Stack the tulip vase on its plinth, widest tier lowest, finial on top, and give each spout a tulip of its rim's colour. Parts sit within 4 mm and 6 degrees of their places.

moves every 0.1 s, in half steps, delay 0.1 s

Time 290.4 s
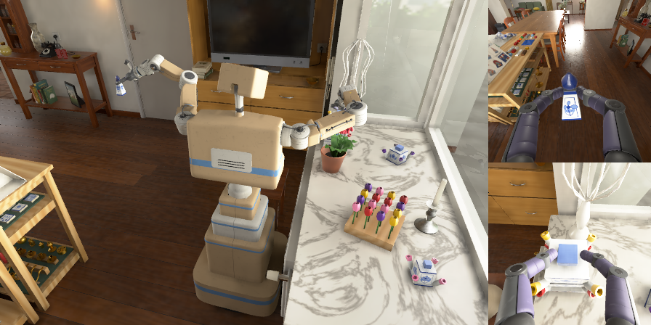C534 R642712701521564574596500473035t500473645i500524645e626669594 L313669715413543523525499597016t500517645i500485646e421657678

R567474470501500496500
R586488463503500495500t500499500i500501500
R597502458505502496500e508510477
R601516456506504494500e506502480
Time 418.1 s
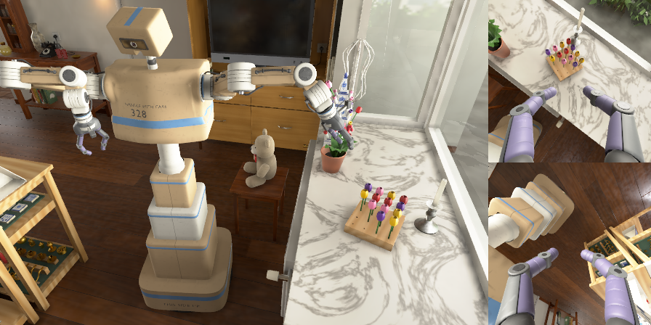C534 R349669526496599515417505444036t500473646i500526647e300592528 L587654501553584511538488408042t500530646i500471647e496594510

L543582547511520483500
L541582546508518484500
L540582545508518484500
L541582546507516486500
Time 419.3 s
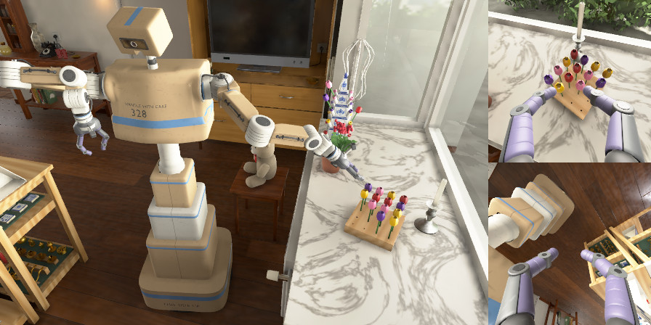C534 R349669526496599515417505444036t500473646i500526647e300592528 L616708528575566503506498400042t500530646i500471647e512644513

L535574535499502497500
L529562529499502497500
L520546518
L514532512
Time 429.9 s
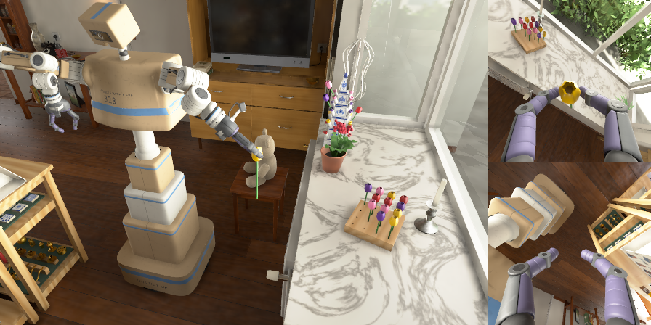C534 R301669572499599516408505462036t500473646i500526647e253592584 L506632456572567483522455414025t500521646i500479646e438595525

B489500500
B484500500
B479500500
B474499500
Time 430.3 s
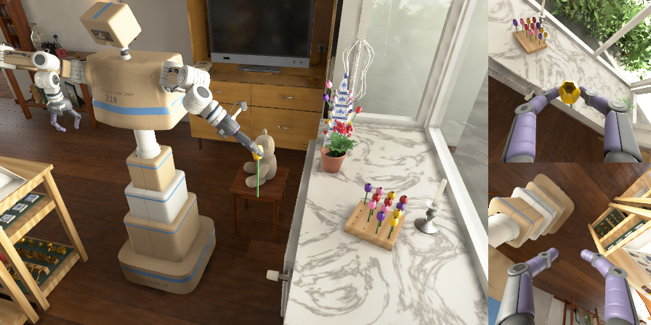C534 R302669576499599516408505462036t500473646i500526647e255592588 L507632460572567483522455413025t500521646i500479646e438595529

B469499500
B464500500
B459500500
B455499500
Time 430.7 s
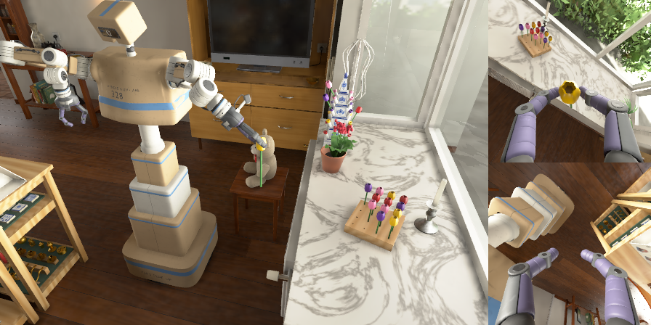C534 R305669588499599516408505462036t500473646i500526647e258592600 L510632472572567483522455414025t500521646i500479646e442595541

B451499500
B446499500
B442499501
B440499501
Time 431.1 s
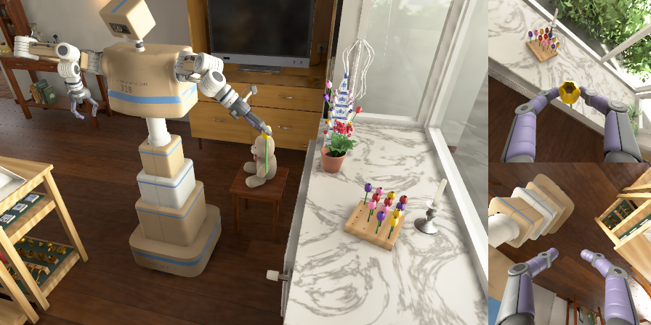C534 R311669608499599516408505462036t500473646i500526647e263592620 L516632492572567483522455414025t500521646i500479646e447595561

B436500500
B435500500
B432499500
B428499500
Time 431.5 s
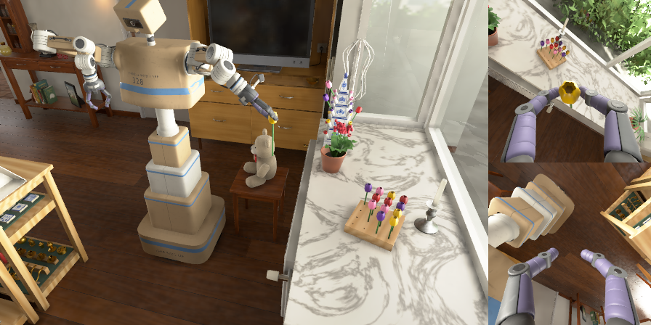C534 R318668634499599515408505462036t500473646i500526647e270592645 L523632518572567483522454414025t500521646i500479646e454595587

B427499500
B426499500
B425499500
B423499501
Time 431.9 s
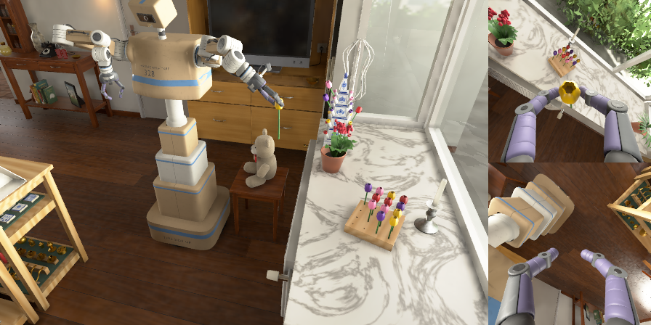C534 R326668663499599515408505462036t500473646i500526647e278592675 L531632547572567483522454414025t500521646i500479646e463595616

B422499501
B423499500
B423499500
B423499500
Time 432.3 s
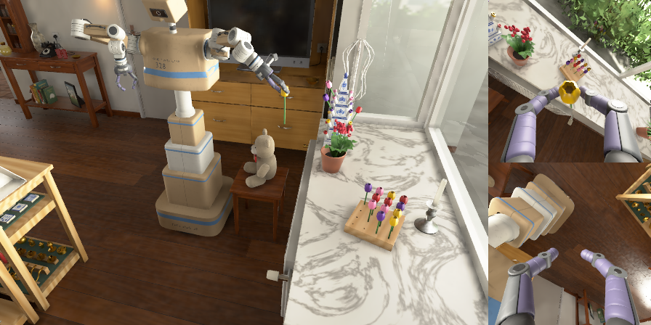C534 R335669695499599516408505462036t500473646i500526647e287592706 L540632579572567483522455414025t500521646i500479646e471595648

B425499500
B427499500
B428499500
B431499500
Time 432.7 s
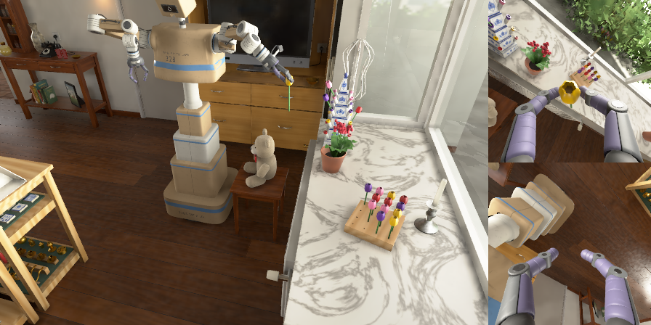C534 R343669725499599516408505462036t500473646i500526647e295592737 L549632610572567483522455414025t500521646i500479646e480595679

B432499501
B434499501
B438499500
B441499500
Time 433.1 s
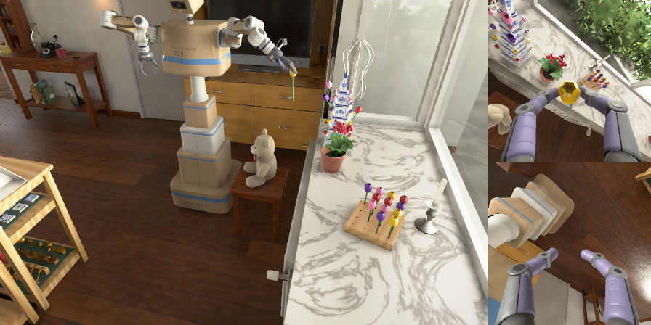C534 R351669753499599516408505462036t500473646i500526647e303592764 L556632638572567483522455414025t500521646i500479646e488595707

B444499500
B449500500
B452500500
B458499500
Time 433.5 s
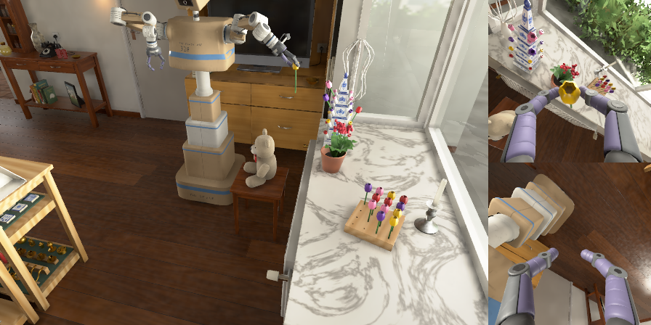C534 R357669776499599516408505462036t500473646i500526647e309592787 L562632661572567483522455414024t500520646i500480646e494596730

B462499500
B466500500
B471500500
B476500500
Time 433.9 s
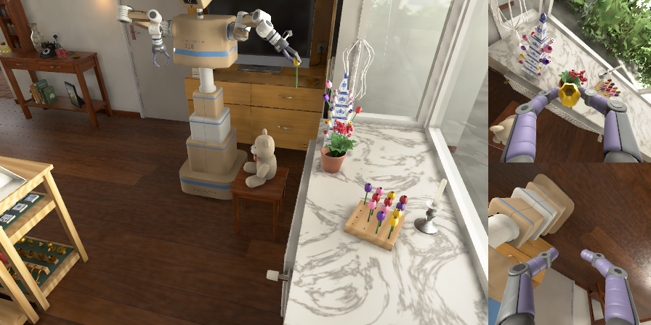C534 R361669792499599516408505462036t500473646i500526647e314592803 L567632677572567483522455414023t500520645i500480646e498596746

B481500500
B486500500
B491499500
hold
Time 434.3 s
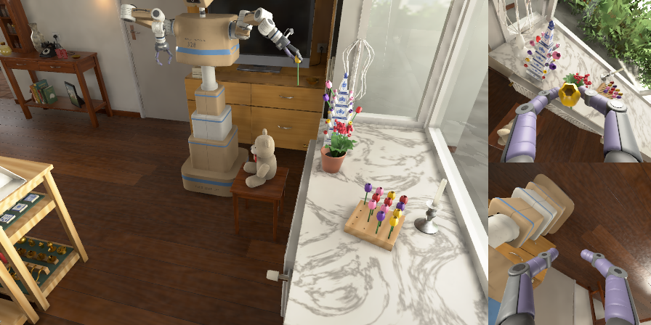C534 R364669801499599516408505462036t500473646i500526647e316592811 L569632685572567483522455414023t500520645i500480646e501596754

hold
hold
hold
hold
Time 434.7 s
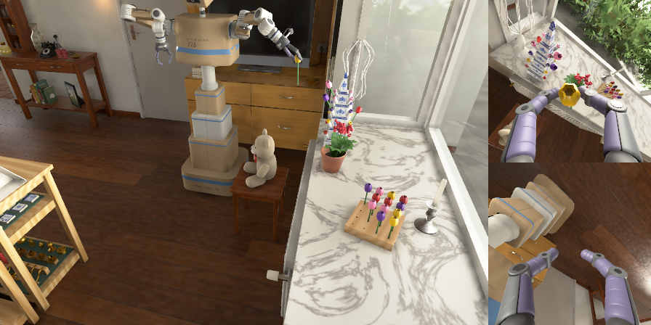C534 R363669801499599516408505462036t500473646i500526647e316592813 L569632686572567483522455414023t500520645i500480646e501596755

hold
hold
hold
hold
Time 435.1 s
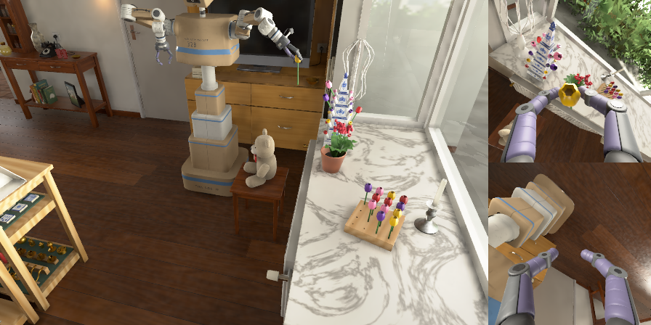C534 R364669801499599516408505462036t500473646i500526647e316592813 L569632686572567483522455414023t500520645i500480646e500595755

B500504500
B500511500
B499519500
B499527500
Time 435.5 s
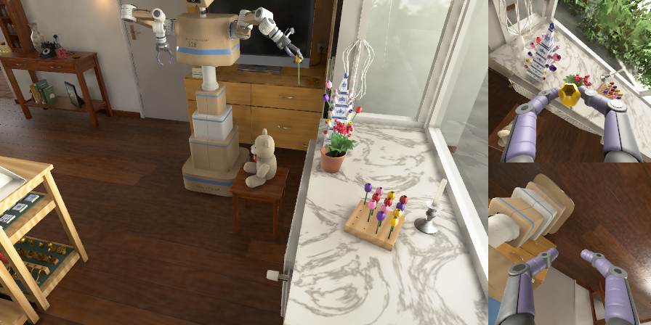C534 R365669801499599516408505462036t500473646i500526647e318592812 L571631685573567483522454414023t500520645i500480646e502595754

B499534500
B499541500
B499548499
B499553499
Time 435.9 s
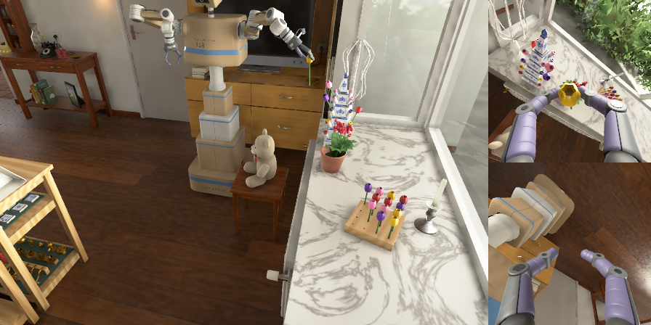C534 R381669797499599516408505462036t500473646i500526647e331592809 L587632682573567483522454414023t500520645i500480646e516595751

B499558500
B499564500
B498566500
B498569500
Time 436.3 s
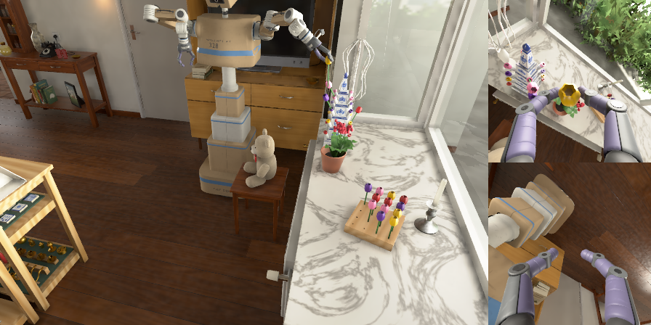C534 R405669791499599516408505462036t500473646i500526647e355592803 L611632675572567483522454414023t500520645i500480646e539595745

B498569500
B499571499
B499571499
B498570500
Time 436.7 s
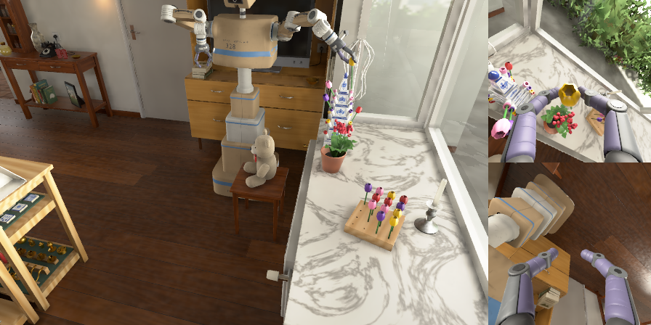C534 R434669783499599516408505462036t500473646i500526647e383592795 L639632667572567483522454414023t500520645i500480646e567595737

B498566500
B499565500
B499561500
B498555500
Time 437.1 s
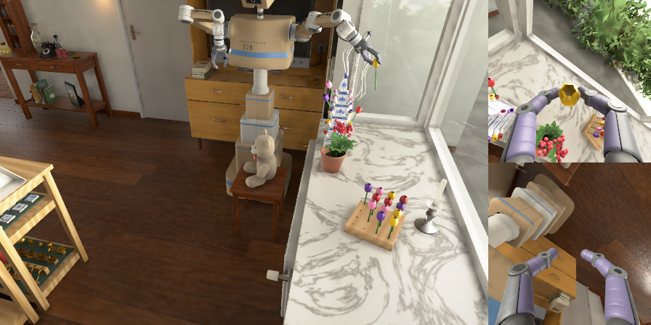C534 R462668776499599516408505462036t500473646i500526647e411592788 L667632660572567483522455414023t500520645i500480646e595595730

B499550499
B499543499
B499536500
B499529500
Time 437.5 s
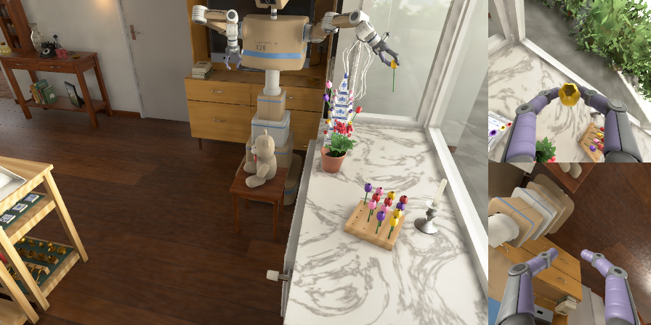C534 R481669771499599516407505462036t500473646i500526647e431592783 L686632654572567483521455414023t500520645i500480646e615595724

B500522500
B500514500
hold
hold
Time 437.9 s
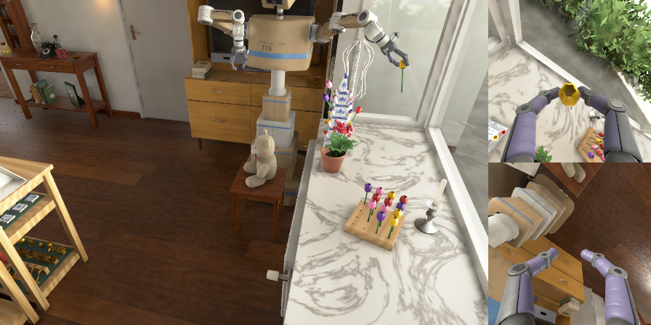C534 R489669769499599516407505462036t500473646i500526647e441592781 L694632652572567483522455414023t500520645i500480646e625595722

hold
hold
hold
L501512517503496502500
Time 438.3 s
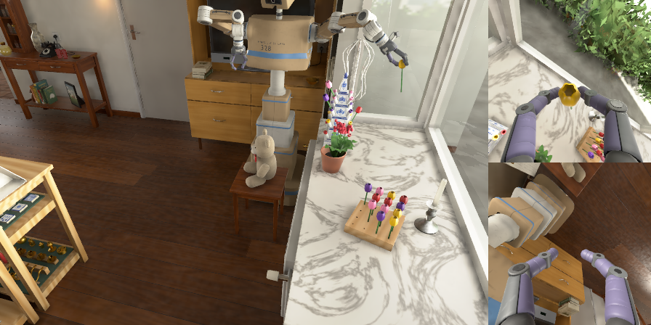C534 R488669769499599516408505462036t500473646i500526647e441592780 L693632653572567483521454414023t500520645i500480646e625595722

L495526533507490504500
L490542548511484509500
L489556564514478512500
L490566573517476514500
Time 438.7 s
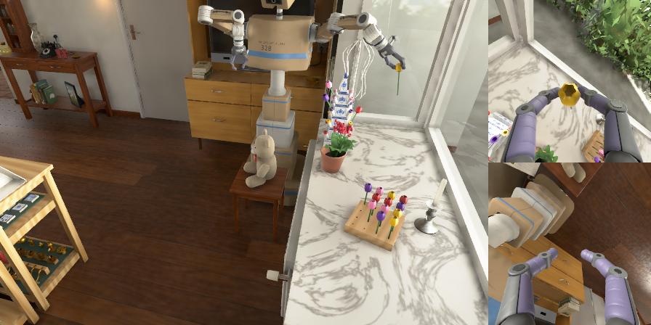C534 R489669769499599516407505462036t500473646i500526647e441592780 L693639659570571493531461413023t500520645i500480646e623596721

L491572580520474518500
L491572580518476519500
L491570583517476518500
L488572583516476520500
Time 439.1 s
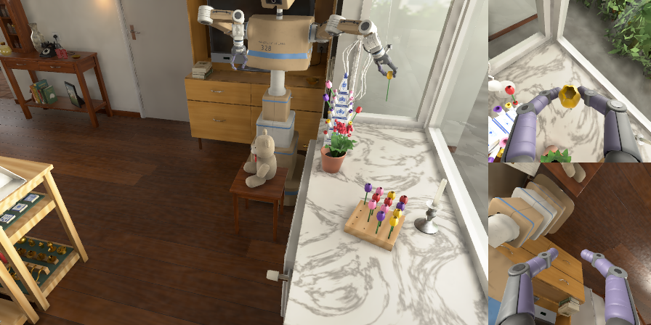C534 R489669769499599516407505462036t500473646i500526647e441592780 L691655676560578514550477416021t500519645i500481646e621598720

L489570582516478523500
R498498503 L490570584515478524500
L488568583515480524500
L488566583512482525500
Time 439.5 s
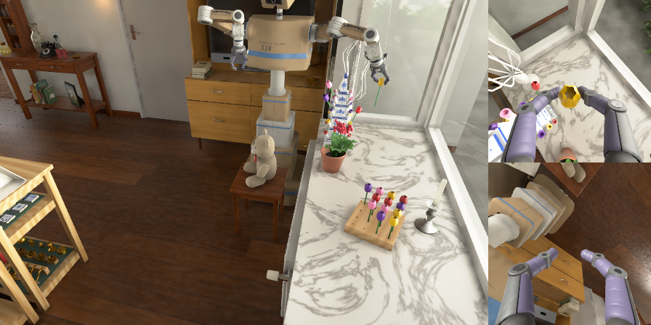C534 R488669769499599516407505462036t500473646i500526647e441592780 L688671693544584532565495424021t500519645i500481646e623601720

L488566588511482527500
L488564588510484528500
L486562584508486532500
L486558579505488529500
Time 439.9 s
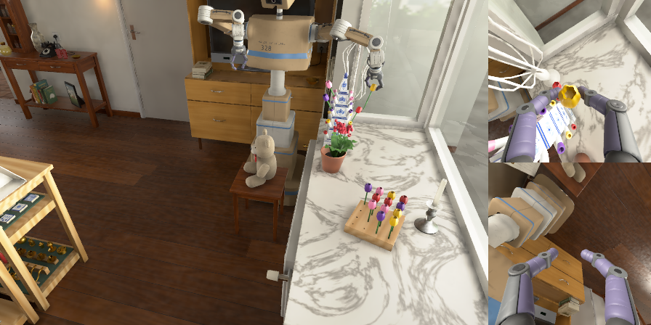C534 R488669769499599516407505462036t500473646i500526647e441592780 L685686711522588543573515433021t500519645i500481646e628604719

L487548568504492527500
L486538551503494521500
L485528533501498513500
L491514518500500507500
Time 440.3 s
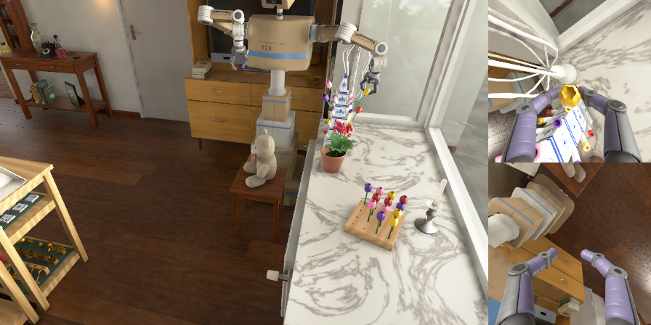C534 R489668769499599516407505462036t500473646i500526647e441592780 L682696723503589546573529438021t500519645i500481646e636608719

L495502508
hold
hold
hold
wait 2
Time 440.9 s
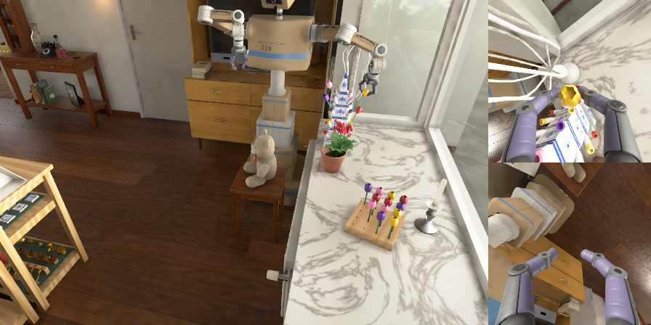C534 R488669769499599516407505462036t500473646i500526647e441592780 L681698724502589546572531438021t500519645i500481646e636609719

hold
hold
L499498502
hold
L499496502
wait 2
L491508503499498502500
L484518502497498501500
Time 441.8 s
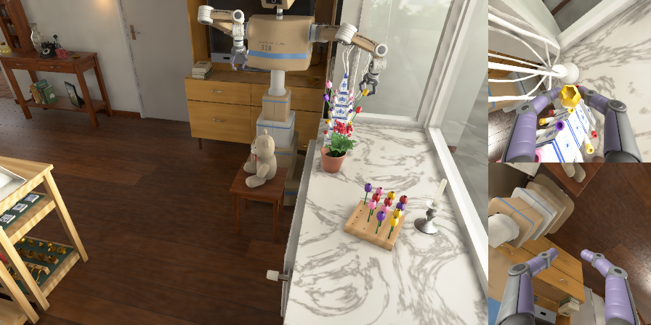C534 R488669769499599516407505462036t500473646i500526647e441592780 L682698724502589546572531438021t500519645i500481646e636609719

L482522502497498498500
L478520500498498496500
L477520499496498495500
L478520500497498493500
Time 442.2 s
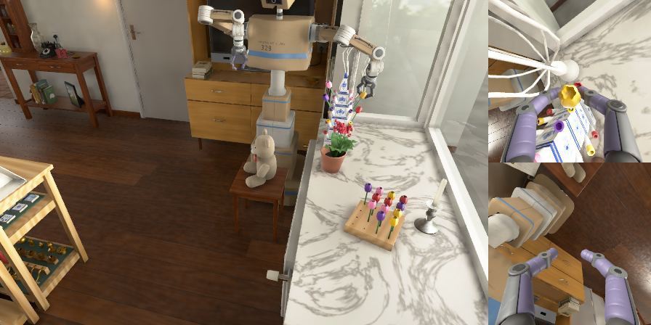C534 R488669769499599516407505462036t500473646i500526647e441592780 L678703724502589545573529438021t500519645i500481646e634611718

L479520498499498494500
L481520500499498494500
L488510500
hold
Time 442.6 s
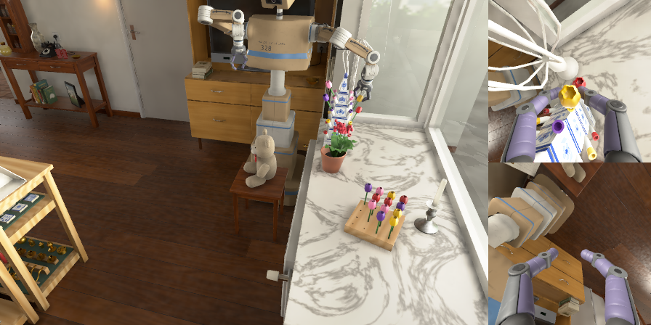C534 R488669769499599516407505462036t500473646i500526647e441592780 L674708723505590544575526439021t500519645i500481646e629614717

hold
L498498503
Lt500492498i500511497
Lt500497499i500504499
Lt500501500i500499500
Lt500503500i500497500
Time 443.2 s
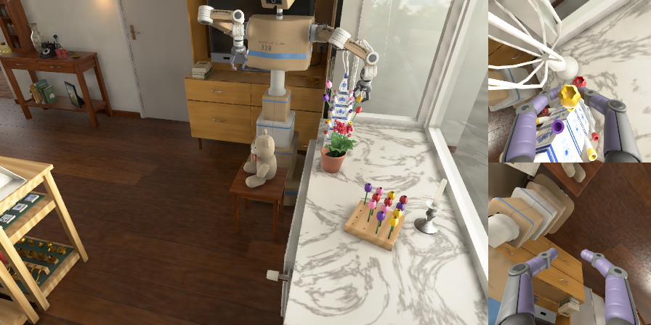C534 R488669769499599516407505462036t500473646i500526647e441592780 L674708723505590543575525439022t500519645i500480646e628614717

Lt500505500i500495500
Lt500509500i500491500
Li500493500
hold
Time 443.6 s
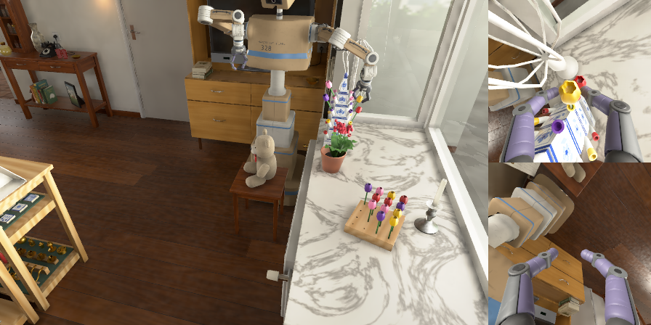C534 R488669769499599516407505462036t500473646i500526647e441592780 L674708723505590543575525439036t500527646i500474646e628615717

hold
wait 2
L503476499
L507454497
L511448495
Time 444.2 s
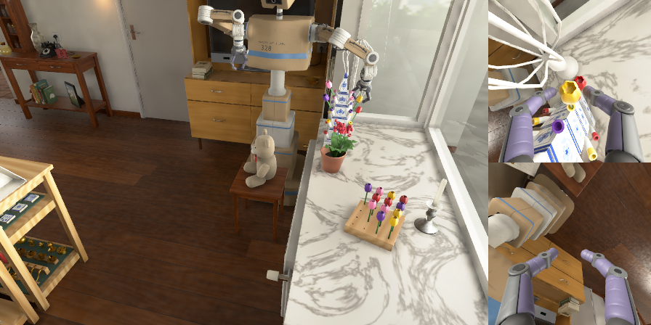C534 R488669769499599516407505462036t500473646i500526647e441592780 L674707723505590543575525439042t500530645i500471646e628614717

L512452493498500499500
L522450485497502493500
L531446475495504489500
L541436463495506485500
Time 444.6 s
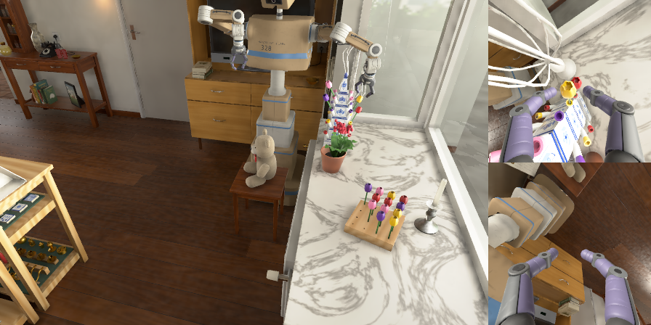C534 R488669769499599516407505462036t500473646i500526647e441592780 L677697720507590542575523438042t500530645i500471646e629607718

L549428455495510482500
L551422455494512480500
L550420456494512477500
L546418459494512477500
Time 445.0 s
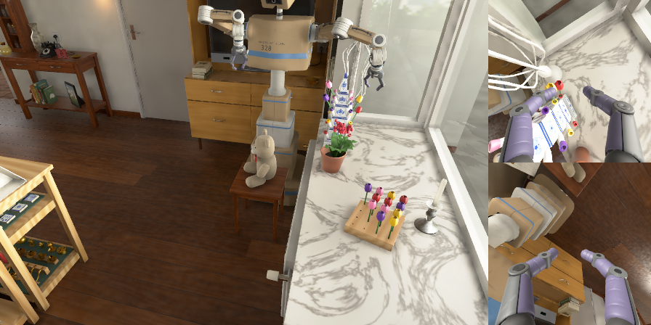C534 R488669769499599516407505462036t500473646i500526647e441592780 L688682711521590538573511433042t500530645i500471646e630601720

L546414459494512477500
L546410463495514475500
L543410468495514475500
L538410472496514473500
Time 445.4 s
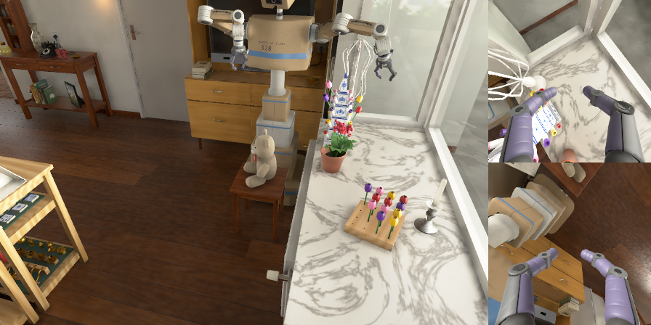C534 R488669769499599516407505462036t500473646i500526647e441592780 L699665701539587531568497426042t500530645i500471646e630596722

L533414476496514473500
L524428485495512478500
L517444489497510483500
L511460495497506486500
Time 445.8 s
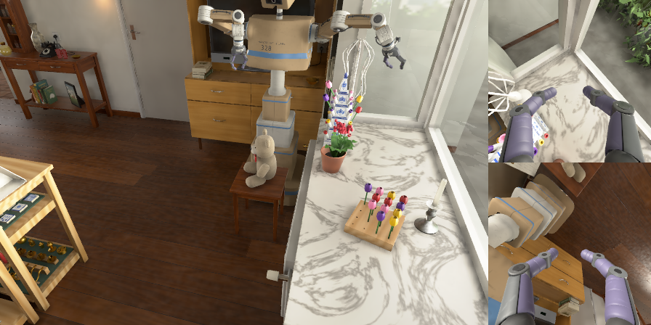C534 R488669769499599516407505462036t500473646i500526647e441592780 L706648695556579524558483421042t500530645i500471646e627593723

L509470497498504489500
L504482501
hold
hold
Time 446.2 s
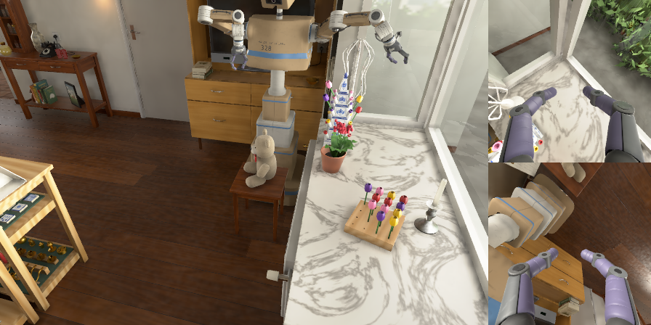C534 R488669769499599516407505462036t500473646i500526647e441592780 L709642694562575521554478419042t500530645i500471646e625593723

hold
L498498503500502500500
hold
B500496500
B500489500
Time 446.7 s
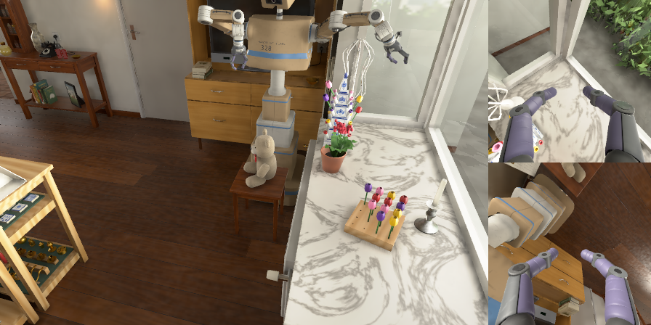C534 R488669769499599516407505462036t500473646i500526647e441592780 L709642694562575521554478418042t500530645i500471646e625593723

L494494506 B500480500
B500471500
B501463501
B501456501
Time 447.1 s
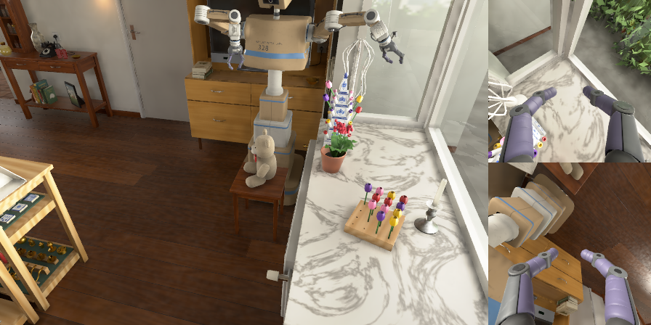C534 R481668771499599516407505462036t500473646i500526647e433592783 L701642696562575521554478419042t500530645i500471646e616593725

B500450501
B500443500
B501438500
B501434500
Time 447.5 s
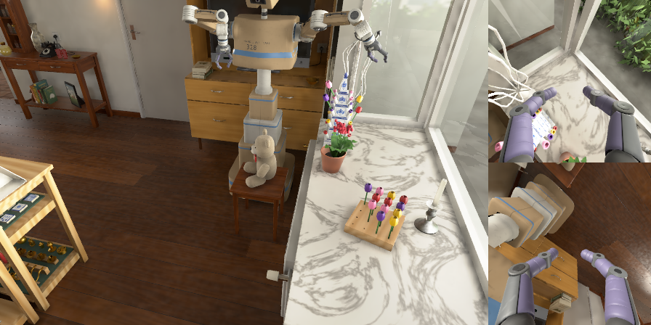C534 R462669776499599516408505462036t500473646i500526647e413592788 L682642702562575521554478419042t500530645i500471646e597593731

B501432501
B501428501
B501427501
B500427501
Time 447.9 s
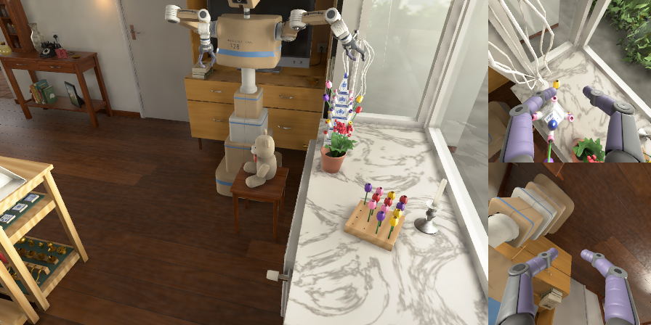C534 R433669784499599516408505462036t500473646i500526647e386592795 L654642710562575521554478419042t500530645i500471646e569593738

B500428500
B501431500
B501432501
B501437501
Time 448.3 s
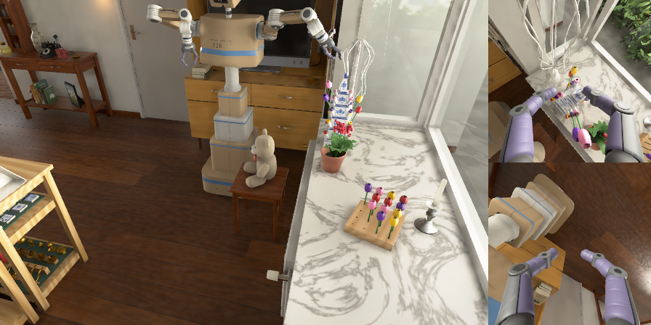C534 R404668792499599515408505462036t500473646i500526647e356592803 L624642718562575521554478419042t500530645i500471646e540593747

B500442500
B500446500
B500453501
B501460501
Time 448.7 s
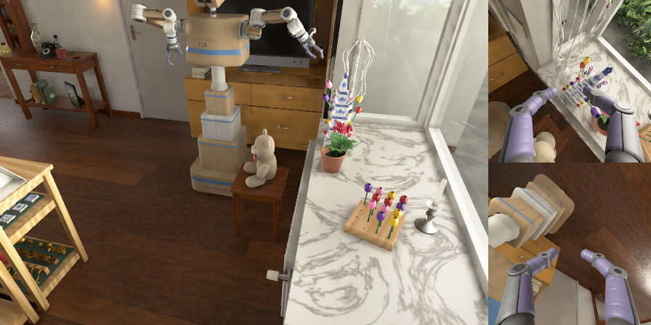C534 R379669799499599516408505462036t500473646i500526647e332592810 L600641725562575521554478419042t500530645i500471646e516593753

B501469500
B500476500
B500484500
hold
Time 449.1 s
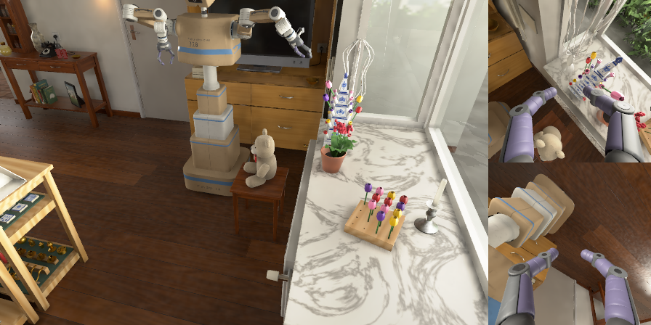C534 R366669802499599516408505462036t500473646i500526647e319592813 L586641729562575521554478419042t500530645i500471646e503593757

hold
hold
hold
hold
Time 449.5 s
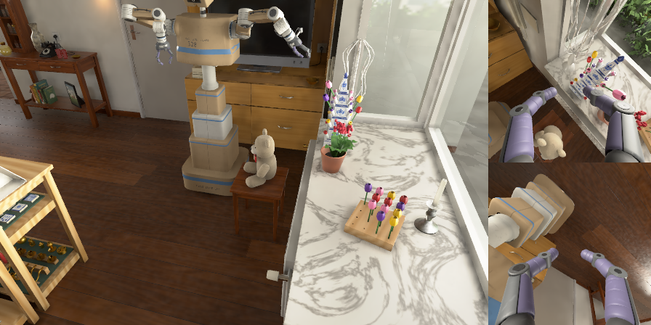C534 R365669802499599516408505462036t500473646i500526647e317592814 L585642729562575521554478419042t500530645i500471646e501593757

hold
hold
B502500500
B504500500
